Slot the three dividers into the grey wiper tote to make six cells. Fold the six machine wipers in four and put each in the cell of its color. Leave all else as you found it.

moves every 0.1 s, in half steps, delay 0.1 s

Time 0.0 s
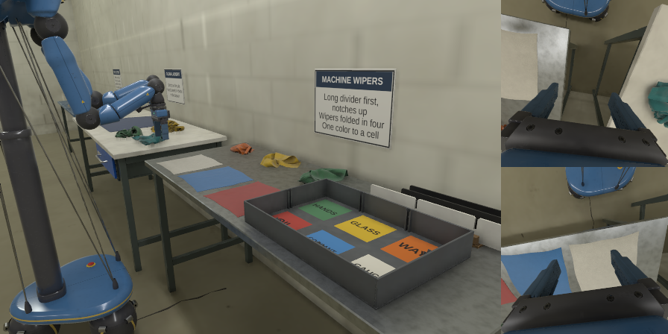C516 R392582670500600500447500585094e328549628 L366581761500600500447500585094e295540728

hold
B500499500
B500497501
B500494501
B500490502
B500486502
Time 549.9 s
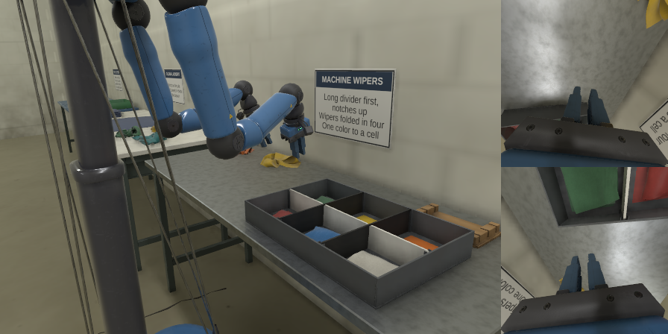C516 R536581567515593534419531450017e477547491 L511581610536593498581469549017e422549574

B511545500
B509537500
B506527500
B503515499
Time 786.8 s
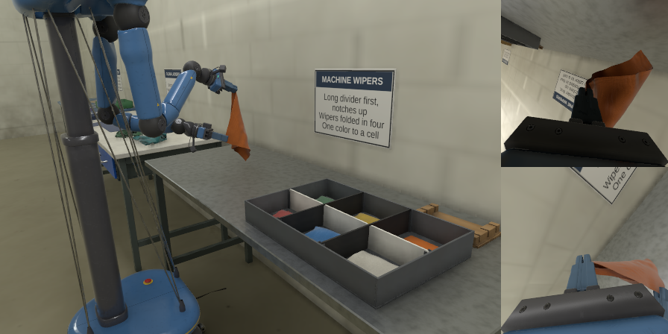C516 R481531670572542555513570430002e408550579 L470584657595527486510515598002e336550663

hold
hold
hold
hold
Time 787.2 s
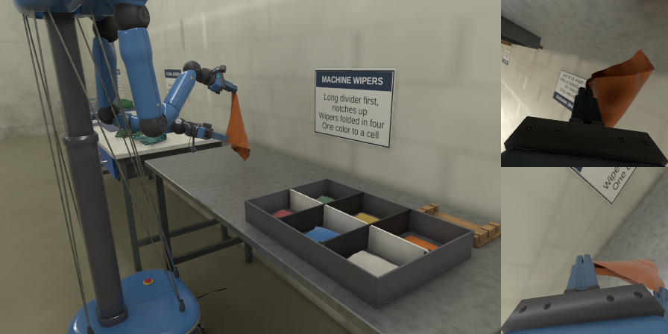C516 R481531670572542555513570430002e408550579 L470584657595527486510515598002e336550663

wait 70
R502500499 L500496503504502502500
R502498496 L497494505508502504500
R503498495 L496490508514502504500
R505498493 L495486509518502506500
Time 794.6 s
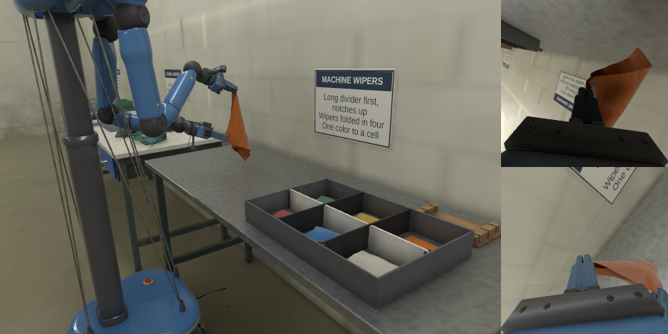C516 R482531669572542555513570430002e408550578 L470583659594530486512509599002e336550663

R507498489 L493484513525502508500
R508498488 L493482516528502509500
R510498487 L494480518529502510500
R510498487 L492480519529502510500
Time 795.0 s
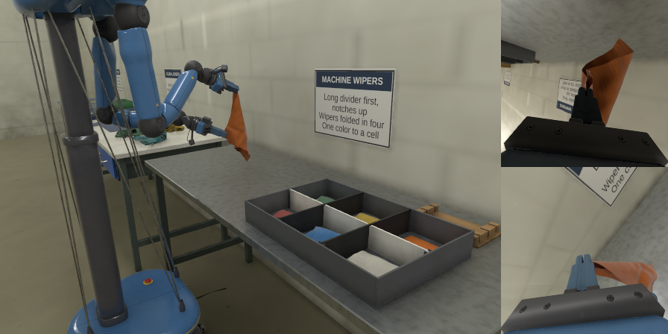C516 R484530667572542555513570430002e407550577 L468579662592539491513490599002e335550663

R509498485 L491478520529504510500
R509500485 L491478520529504510500
R510502484499500498500 L491476520529502510500
R510502484 L491476520530502509500
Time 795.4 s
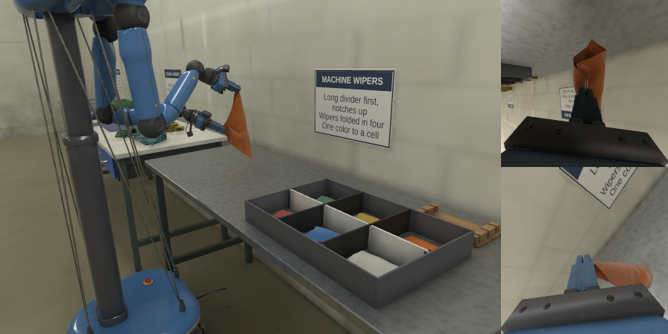C516 R486531663572542555513570430002e407551576 L466574666588547499517470594002e334550663

R510504484 L492474522532502510500
R510504484 L492474522529504510500
R509504482 L492472519529504510500
R507506484 L492470519529502510500
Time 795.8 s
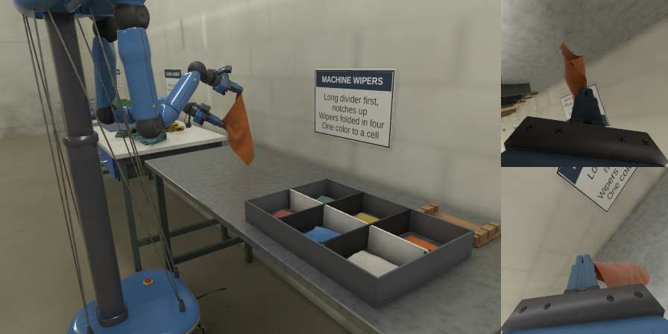C516 R488531660572542555514570430002e406551574 L464568671585553508523451584002e335550663

R507508484 L494470521529502510500
R507510484 L494470521529504510500
R507510484 L494468521530504509500
R506510485 L495466519530502509500
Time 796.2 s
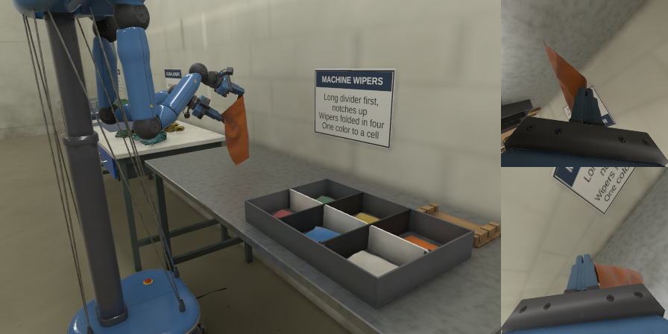C516 R490534656572542555514570430002e404551571 L463561676581556518529435570002e338550663

R504512486 L497466518529502510500
R503512487 L498466517529504510500
R502512490 L500466516529504510500
R502512490 L500466516530502512500
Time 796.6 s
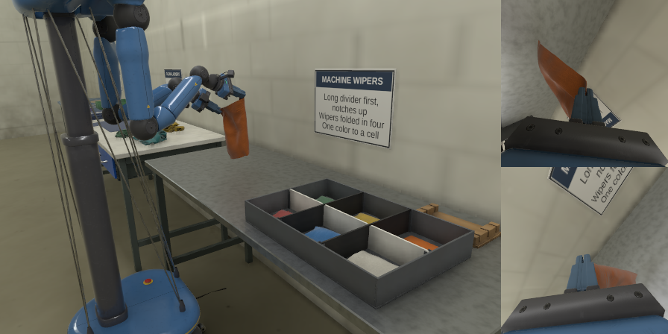C516 R490536654572542555514570430002e402551569 L462555679578557528535425556002e341550664

R501510492 L501468514529502510500
R499510493 L502470512529502510500
R499508496 L502472509526502507500
R497506497 L502478506521502506500
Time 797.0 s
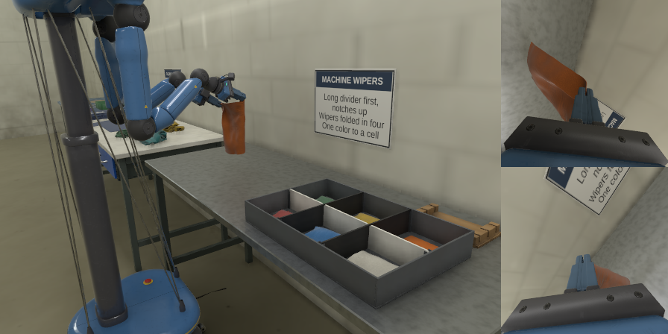C516 R491538652572542555514570429002e400551568 L462548682574555539542417538002e347551664

R497504497 L502482506515502506500
R499504498 L501488504511502504500
L500494503507502502500
L500498500
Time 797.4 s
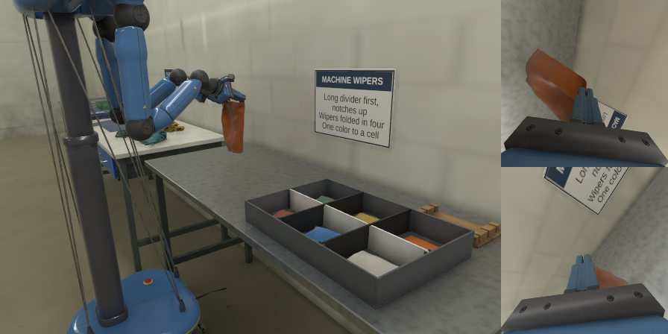C516 R490540652572542555514570430002e399551567 L463545683573553543545415528002e350551663

hold
hold
hold
hold
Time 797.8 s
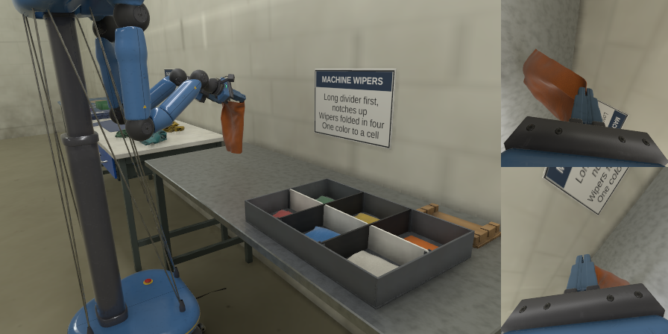C516 R490540652572542555514570429002e399551567 L463545683573553543546415527002e350551663

hold
hold
hold
hold
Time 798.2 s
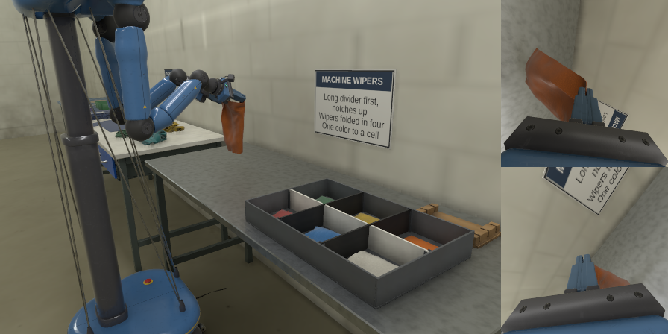C516 R490540652572542555514570429002e399551567 L463545683573553543546415528002e350551663

hold
hold
hold
hold
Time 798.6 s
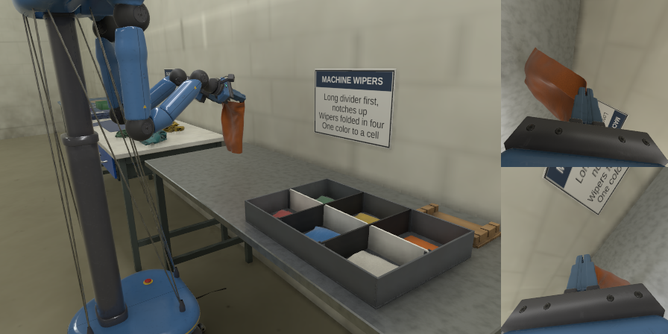C516 R490540652572542555514570429002e399551567 L463545683573553543546415528002e350551663

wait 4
R500498500500500500524
hold
hold
hold
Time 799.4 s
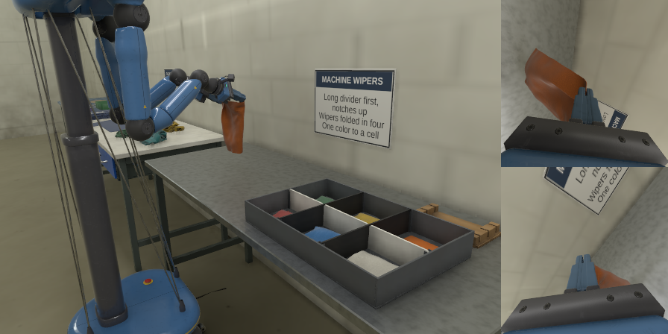C516 R490539652572542555513570430002e400551567 L463545683573553543546415528002e350551663

hold
hold
hold
hold
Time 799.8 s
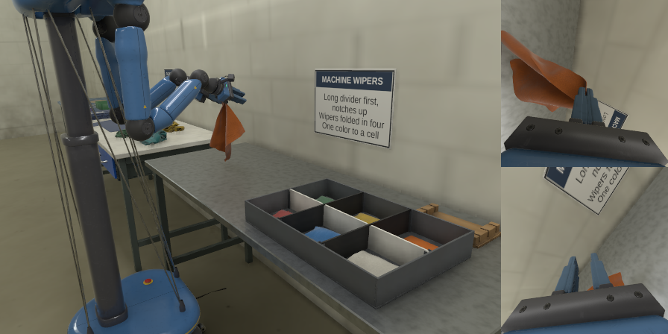C516 R490539652572542555514570429026e400551567 L463545683573553543546415528002e350551663

hold
hold
hold
R499502496503502503500 L500498500
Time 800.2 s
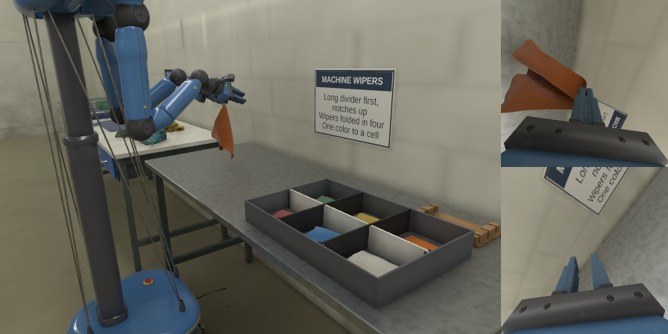C516 R490539652572542555514570429026e400551567 L463545683573553543546415528002e350551663

R498504491505504506500 L500496500504502502500
R499506486509504511500 L503492500508506501500
R498508478510506515500 L504488502511508501500
R499512473514508520500 L505486503514510504500
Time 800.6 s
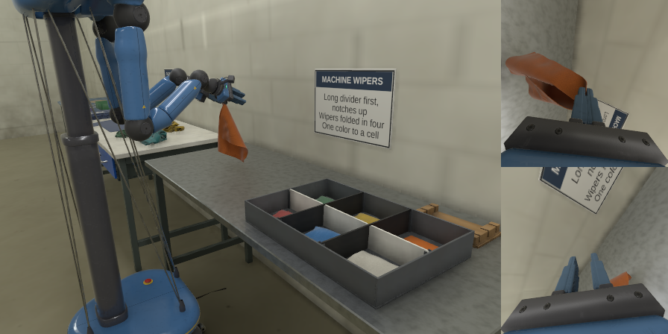C516 R490541649571544555507574433026e398550566 L463544683573552543547415523002e350551663

R496516470517510525500 L505484503515512506500
R495518465520510528500 L505482503518512506500
R497516464520510528500 L508480504519512505500
R497516464517510527500 L508482504518512503500
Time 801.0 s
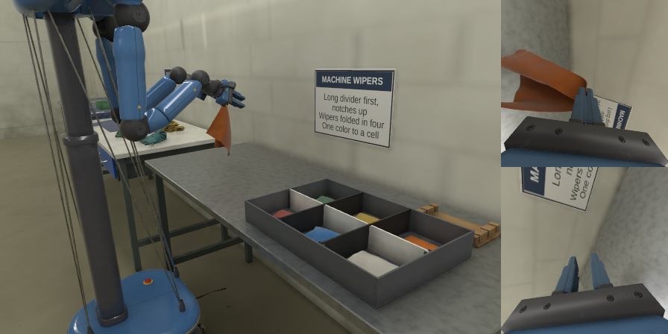C516 R489544642566549557488582443026e394550564 L465540684575550543552415508002e352551663

R496516467517510527500 L507482505517514505500
R495516468520512528500 L505484503518514506500
R496518470520512528500 L505484503518512506500
R495518475519510526500 L507486502517510505500
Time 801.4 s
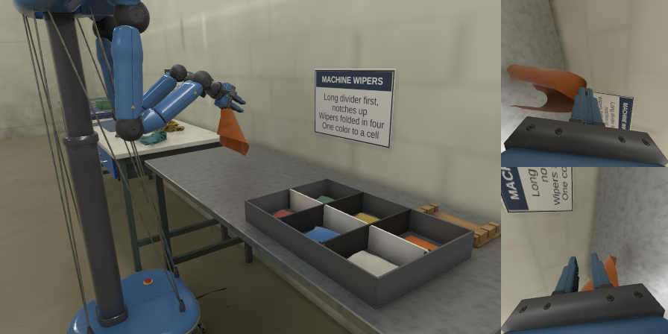C516 R488548635560554559466584458026e390549564 L466536685578547542555417491002e353551663

R496518483517510527500 L506488501513508503500
R497520490518510529500 L504492502510506502500
R496522495520512528500 L504494502507506502500
R496522501519512526500 L504496502507506502500
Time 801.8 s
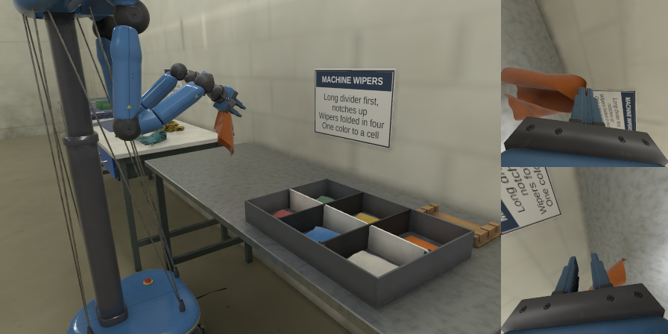C516 R488552631553557563445579474026e389549565 L467534685579545542557420480002e354551663

R494520502517510527500 L504496502507504502500
R496520501518510529500 L504496502507504502500
R496522501520510528500 L504496502507506502500
R496522501519510526500 L503496500506506501500
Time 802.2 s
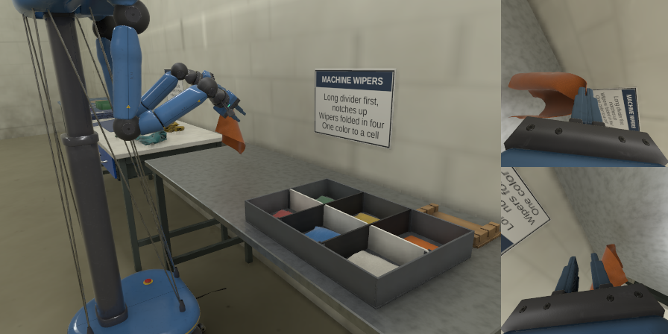C516 R487557632546559567428568490026e389549566 L468533686580544541557422474002e354551663

R496520501519510526500 L503496500506504501500
R494520502520510528500 L503496500507504502500
R494520502520512528500 L504496502507504502500
R496520501518512529500 L504496502507504502500
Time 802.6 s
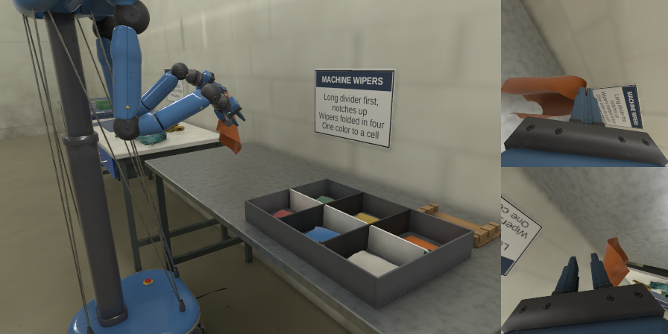C516 R485562632539557572415552505026e389549566 L469533686581544540557424468002e355550663

R496520501518510529500 L504496502507506502500
R497518503519510526500 L504496502507506502500
R497518503519510526500 L503496500507504502500
R496520501519510526500 L503496500507504502500
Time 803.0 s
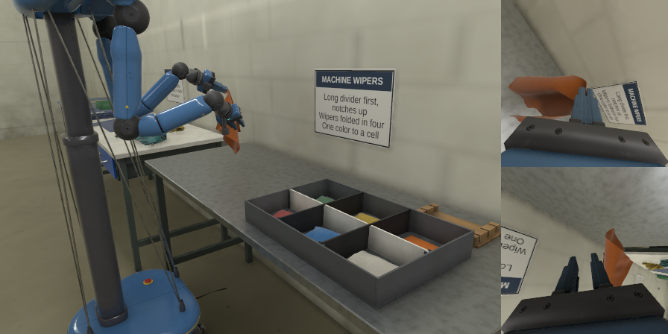C516 R485566633534554577407531519026e389549567 L470532686581543539557427462002e355550664

R496520501519510526500 L503496500506504501500
R496518501517510525500 L504496502504504502500
R496514501515508521500 L503498500504504502500
R497510503511506517500 L501498502504504502500
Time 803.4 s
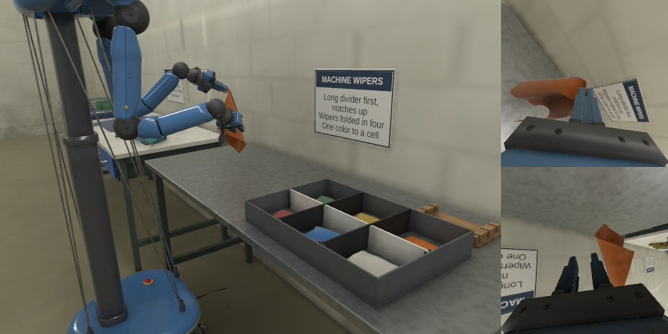C516 R484570633530549581405512528026e388549568 L471531687582542539556429458002e356550664

R498508501507504512500 L501498502504502502500
R500504500505502506500
R500502500503502503500
hold
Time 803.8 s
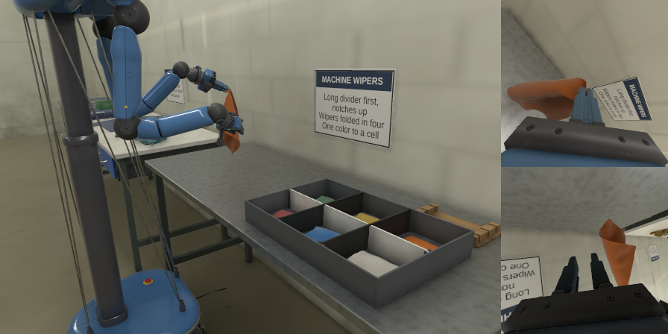C516 R484572633528547584405500532026e389549568 L471531687582542538557430456002e356550664

hold
R499498498
hold
hold
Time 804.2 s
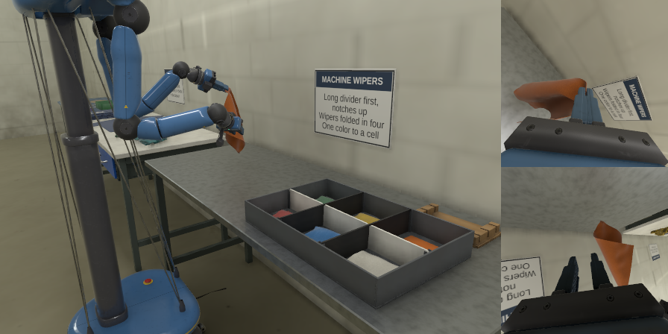C516 R483572633529547584405500533026e388549568 L471531687582542538557430456002e356550664

hold
hold
hold
hold
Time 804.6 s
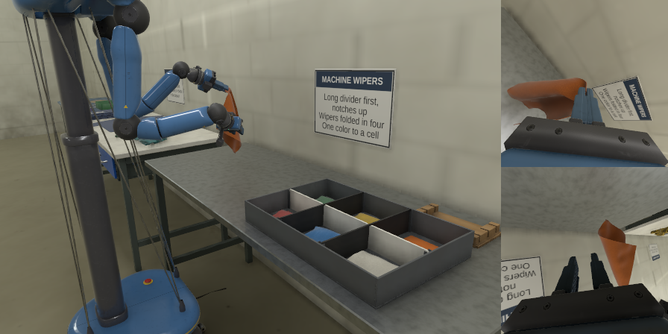C516 R483572633529547584405500533026e388549568 L471531687582542538557430456002e356550664

hold
hold
hold
hold
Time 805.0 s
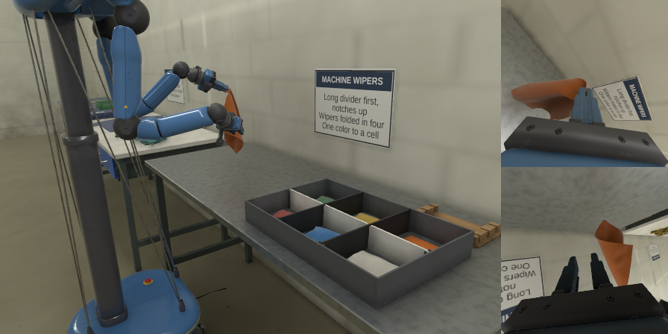C516 R483572633529547584405500533026e388549568 L471531687582542538557430456002e356550664

hold
hold
hold
hold
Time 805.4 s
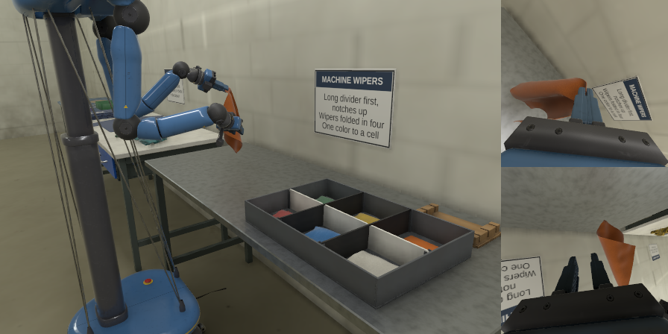C516 R483572633529547584405500533026e388549568 L471531687582542538557430456002e356550664

hold
hold
hold
hold
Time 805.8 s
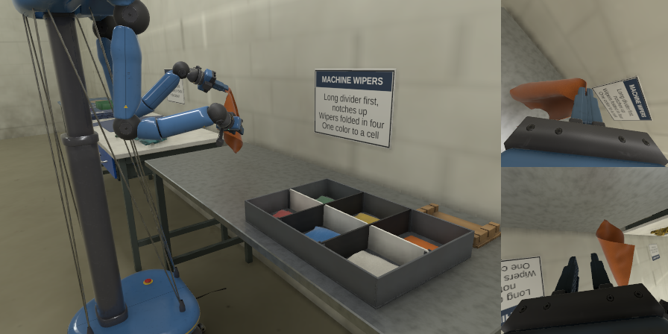C516 R483572633529547584405500533026e388549568 L471531687582542538557430456002e356550664

hold
hold
hold
hold
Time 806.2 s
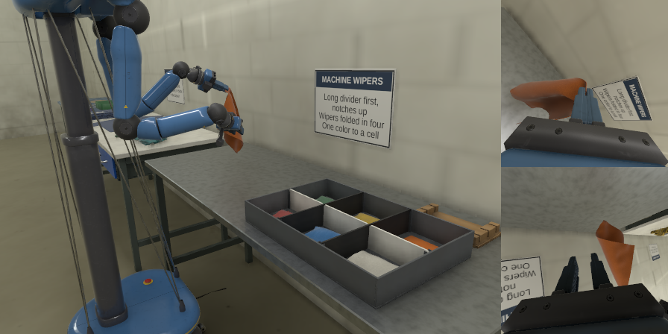C516 R483572633529547584405500533026e388549568 L471531687582542538557430456002e356550664

hold
hold
hold
hold
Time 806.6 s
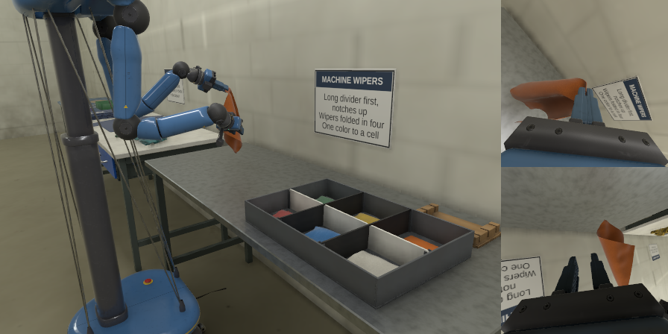C516 R483572633529547584405500533026e388549568 L471531687582542538557430456002e356550664

hold
hold
hold
hold
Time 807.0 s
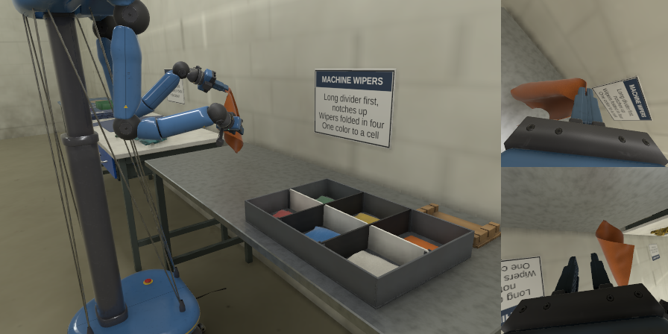C516 R483572633529547584405500533026e388549568 L471531687582542538557430456002e356550664

hold
hold
hold
hold
